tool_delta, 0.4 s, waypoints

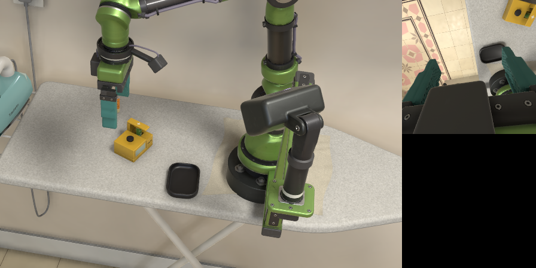R -107 866 1052, 0 100 0, 15 0 99, 94. Camera 2009, 5 66 75, 100 -8 0

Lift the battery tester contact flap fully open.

R498507506500500502491
